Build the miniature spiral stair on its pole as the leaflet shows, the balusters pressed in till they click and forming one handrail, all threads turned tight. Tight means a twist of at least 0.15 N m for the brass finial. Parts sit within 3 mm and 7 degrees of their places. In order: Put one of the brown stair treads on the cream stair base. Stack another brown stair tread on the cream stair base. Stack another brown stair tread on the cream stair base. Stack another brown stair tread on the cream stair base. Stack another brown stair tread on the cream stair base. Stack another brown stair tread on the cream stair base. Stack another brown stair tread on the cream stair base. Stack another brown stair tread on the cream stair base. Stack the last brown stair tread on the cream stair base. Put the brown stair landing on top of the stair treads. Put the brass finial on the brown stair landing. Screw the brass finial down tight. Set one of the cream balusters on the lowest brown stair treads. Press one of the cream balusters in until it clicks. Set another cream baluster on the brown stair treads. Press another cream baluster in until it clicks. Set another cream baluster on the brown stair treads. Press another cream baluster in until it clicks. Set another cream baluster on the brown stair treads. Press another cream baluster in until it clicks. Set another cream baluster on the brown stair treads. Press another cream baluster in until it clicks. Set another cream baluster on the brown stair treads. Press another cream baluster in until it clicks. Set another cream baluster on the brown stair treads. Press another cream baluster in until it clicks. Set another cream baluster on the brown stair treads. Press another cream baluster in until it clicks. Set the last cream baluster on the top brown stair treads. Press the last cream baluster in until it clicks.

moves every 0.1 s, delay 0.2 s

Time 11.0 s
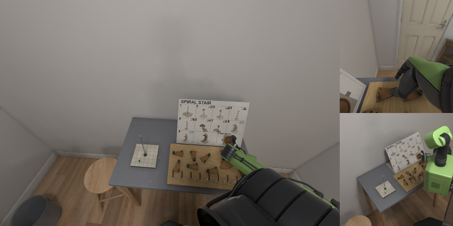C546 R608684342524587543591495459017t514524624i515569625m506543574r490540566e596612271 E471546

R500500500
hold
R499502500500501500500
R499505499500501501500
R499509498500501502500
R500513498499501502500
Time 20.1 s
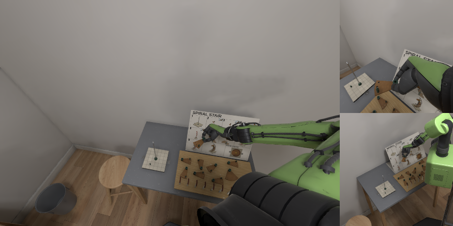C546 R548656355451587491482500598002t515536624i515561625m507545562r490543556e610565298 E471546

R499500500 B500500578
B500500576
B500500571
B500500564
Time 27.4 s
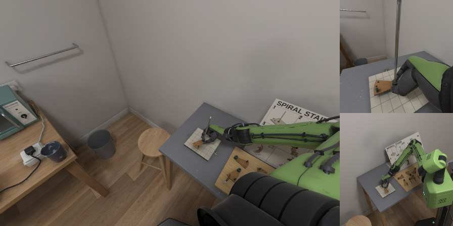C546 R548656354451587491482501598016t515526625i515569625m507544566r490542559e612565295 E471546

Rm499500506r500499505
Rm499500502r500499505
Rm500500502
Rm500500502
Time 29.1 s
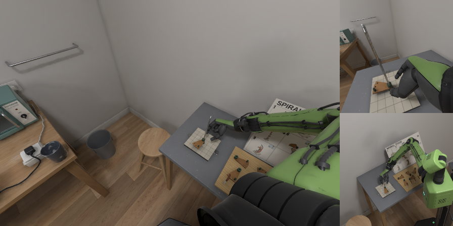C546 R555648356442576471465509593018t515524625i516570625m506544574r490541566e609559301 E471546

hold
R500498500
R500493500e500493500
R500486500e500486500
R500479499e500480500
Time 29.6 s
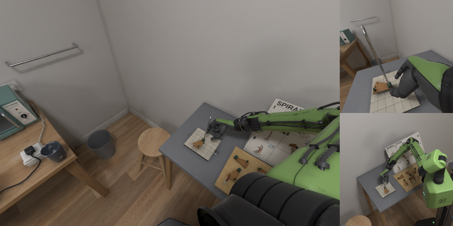C546 R555648356442576471465509593018t515524625i516570625m506544574r490541566e609559301 E471546

R500473499e499477501
R500471499e499475502
R500472499e499476501
R500474498e500477501
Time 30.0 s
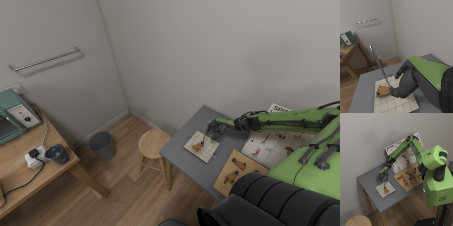C546 R555648357442576470464509593018t515524625i516570625m506544574r490541566e609559301 E471546

R500475498501501499500e500477500
R500475498e500478500
R500475498e500478500
R500476498e500478500
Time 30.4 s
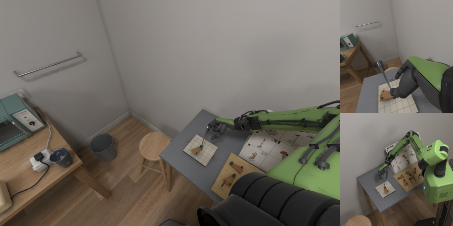C546 R555647357442576470464509593018t515524625i516570625m506544574r490541566e609560302 E471546

R500478498e500478499
R501482498e501480498
R500489499e501488499
hold
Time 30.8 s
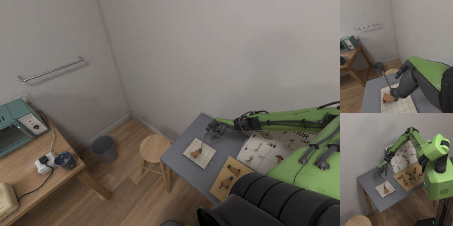C546 R555648356442576471465509593018t515524625i516570625m506544574r490541566e610559301 E471546

hold
R500500501
hold
hold
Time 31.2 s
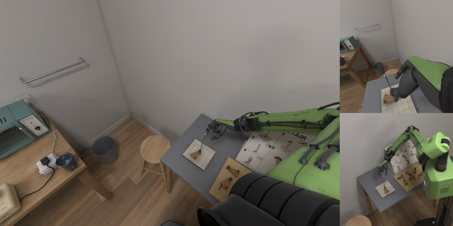C546 R555649356442576471465509593018t515524625i516570625m506544574r490541566e609559301 E471546

R506508493
R514517485501500499500
R523528476502501498500
R529534469502501498500
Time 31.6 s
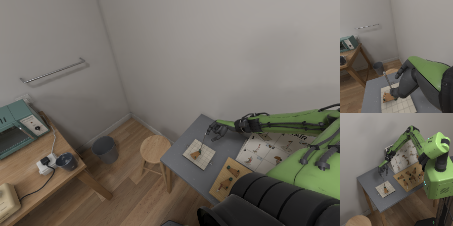C546 R559653352443577472465508593018t515524625i516570625m506544574r490541566e611561298 E471546

R531536463502501497500
R530534460502501497500
R528532458502501496500
R527531457502501496500
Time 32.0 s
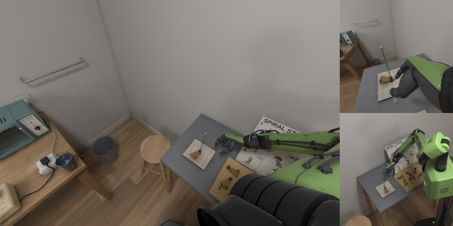C546 R570667339445579475467507594018t515524625i516570625m506544574r490541566e615571286 E471546

R524528458501501496500
R521524460501501496500
R516517469
R510511479500500498500
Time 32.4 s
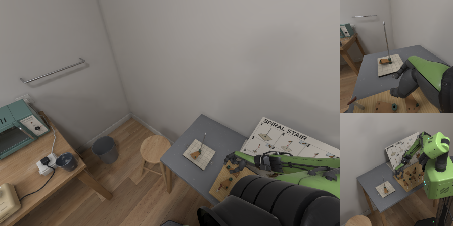C546 R581679322449583478469506595018t515524625i516570625m506544574r490541566e617577273 E471546

R505505490
R501502497500500499500
hold
hold
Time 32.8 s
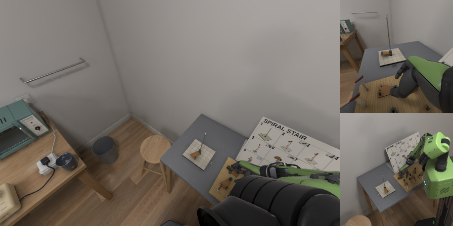C546 R584682316450584478469506595018t515524625i516570625m506544574r490541566e617579269 E471546

R499502500501501499500
R499505500502502498500
R499509499503503496500
R500513499504504496500
R500513499505504496500
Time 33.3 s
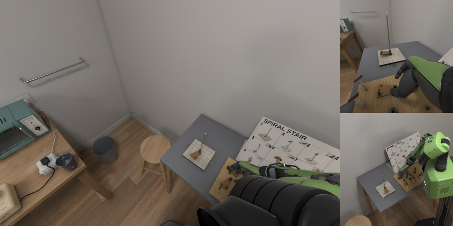C546 R584684316452585480471505595018t515524625i516570625m506544574r490541566e617581267 E471546

R500512499504504497500
R500510499503503498500
R499507500502502498500
R499503500501501499500
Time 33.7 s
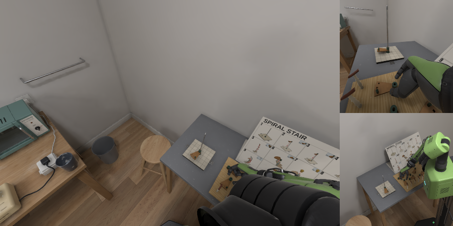C546 R584689316455589488476501597018t515524625i516570625m506544574r490541566e615586262 E471546

hold
R500500500
hold
Rt500505500i499496500
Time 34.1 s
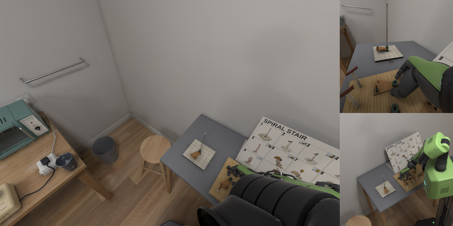C546 R584690316456589490478500597018t515524625i516570625m506544574r490541566e615587261 E471546

Rt500506500i499495500
Rt501506500i500495500
Rt500505500i500494500
Rt500505500i500494500
Rt500505500i501494500
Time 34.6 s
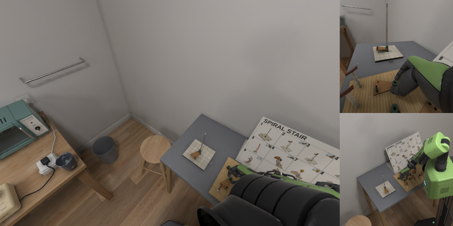C546 R584690316456589490478500597009t515531625i515565626m506544574r490541566e615587261 E471546

Rt500505500i501494500
Rt500502499i500497499
Rt501506498i501493498m500500499r500500499
Rt501511496i501490496m500500497r500500497
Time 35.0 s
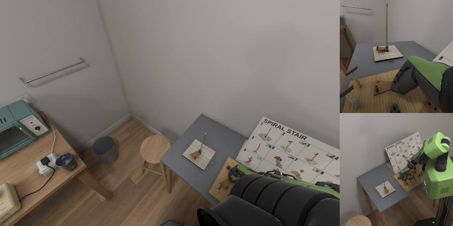C546 R584690316456589490478500597004t515534625i516560626m506544574r490541566e615587261 E471546

hold
Rt501511497i502490497m500500497r500500497
Rm500500497r500500497
Rm500500497
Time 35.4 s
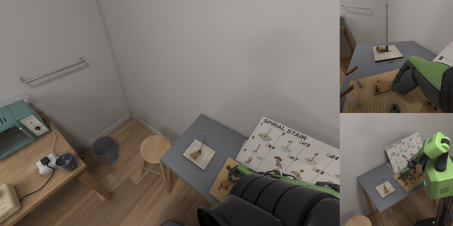C546 R584690316456589490478500597002t515534624i516559625m506544571r490541563e615587261 E471546

Rm500500497r500500497
hold
R500495500m500500497r500501497e500495500
R500487500e500487500
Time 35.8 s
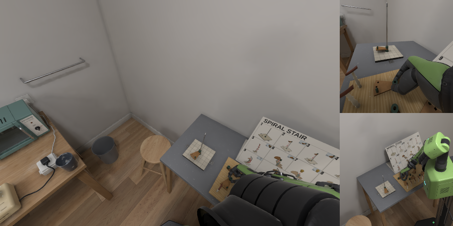C546 R584690316456589490478500597002t515535624i516560626m506544568r490541559e615587261 E471546

R500478500e501479501
R499473499m500500497r500501498e501474503
R499471499e502472504
R500473499e501474503
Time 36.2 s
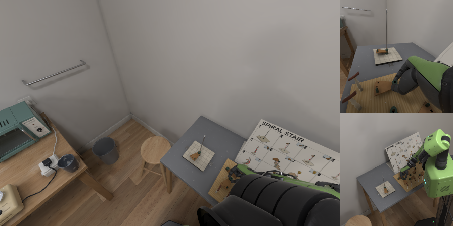C546 R584690316456589489477500597002t515535624i516560626m507544565r490542557e615587261 E471546

R500475499e500476501
R500480499e499481497
R500488499e498489496
hold
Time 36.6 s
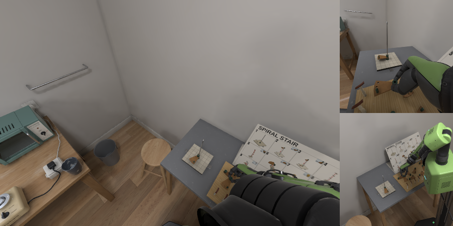C546 R584690316456589489477500597002t515535624i516560626m507544563r490542556e615586261 E471546

hold
hold
hold
R499498502
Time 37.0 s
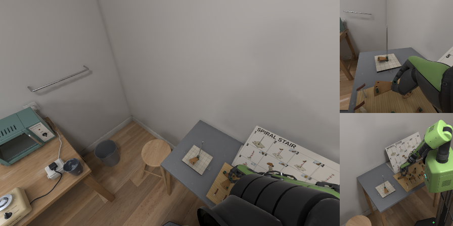C546 R584691316456589490478500597002t515535624i516560626m507544563r490542556e615587261 E471546

R496492509500498500500
R492485519501496501500
R487477532502494502500
R482469541502492502500
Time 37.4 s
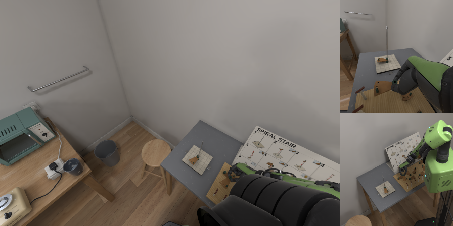C546 R582687320456589489475499597002t515535624i516560626m507544563r490542556e616585265 E471546

R478464543501490502500
R475463540501490502500
R471463536501490502500t502510497i501489496m500501499r500501500
R469462533500489501500
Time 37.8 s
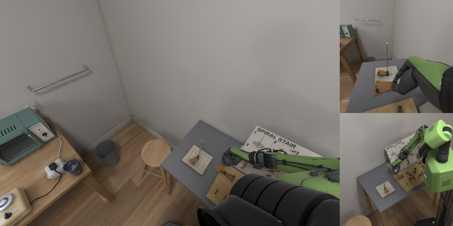C546 R572671339455588484460496592002t515535624i516560626m507544563r490542556e616575280 E471546

R467460530499489501500
R465460528499489501500
R464462523499489500500
R466466517498490499500
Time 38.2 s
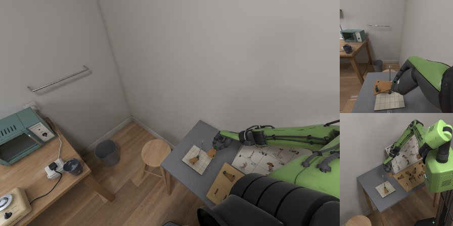C546 R560657350457587477448497585003t516534624i516559625m507545562r490543556e611562297 E471546

R474474511498492499500
R482482506499495499500
R491491503500497500500
hold
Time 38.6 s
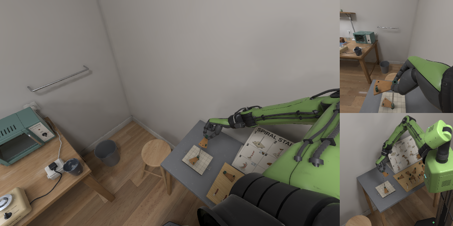C546 R548645355462587469437500578003t516534624i516559625m507545562r490543556e605552308 E471546

hold
hold
R499497500500498500500
R499495500500496501500
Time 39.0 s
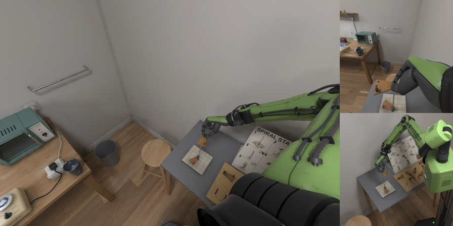C546 R548645355462587469437500577003t516534625i516559625m507545562r490543556e604551308 E471546

R499495500501496501500
R500496500501497500500
R500498500
hold
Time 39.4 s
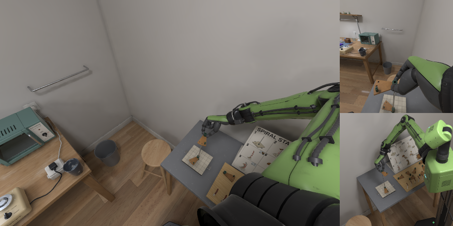C546 R548643355463587468433498574003t516534625i516559625m507545562r490543556e604550309 E471546

hold
hold
R500502500e500503500
R500509500e500510500
R500517500e500517500
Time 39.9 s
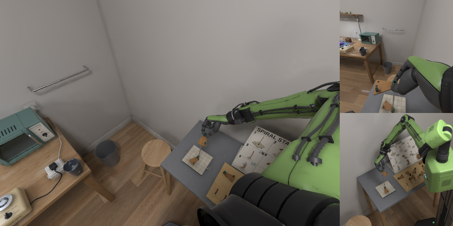C546 R548643355463587468433499574003t516534624i516559625m507545562r490543556e604550309 E471546

R500524501e500522500
R499526501e500523500
R499524501e500523500
R499517501e499520501
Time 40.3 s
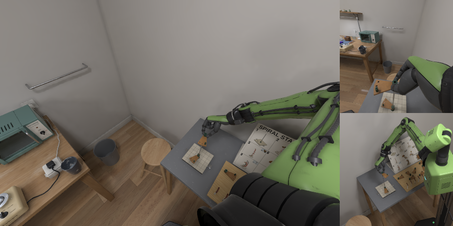C546 R548644355463588468433499574003t516534625i516559625m507545562r490543556e604549309 E471546

R499508501e499511501
hold
hold
hold
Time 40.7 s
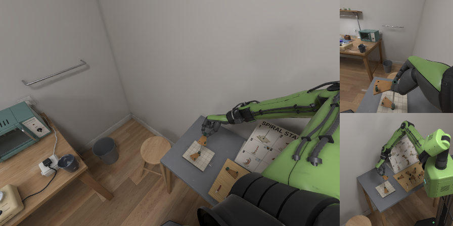C546 R548643355463587468433499574003t516534625i516559625m507545562r490543556e604550309 E471546

hold
hold
R500503500e500503500
R500508500t500511497e500509500
